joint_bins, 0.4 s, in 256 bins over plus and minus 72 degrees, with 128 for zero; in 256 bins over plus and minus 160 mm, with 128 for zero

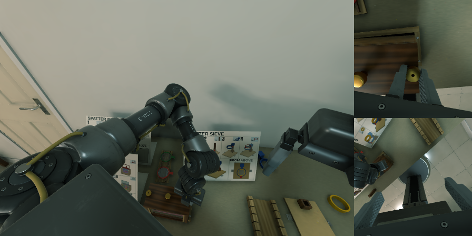R joints 141 16 -86 125 -70 50 -149, 309 -74 567, 0 0 -100, 0 -100 0, 110. L joints 86 10 -121 131 -68 -24 -142, 311 127 143, 0 0 -100, 17 -99 0, 23. Torso joints 875. Base. Head 36 40. Camera 119 49 780, 62 44 -65, 58 -81 0

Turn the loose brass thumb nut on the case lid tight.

128 128 128 128 128 128 128 255 128 128 128 129 128 128 211 83 127 128 128 128 128 128
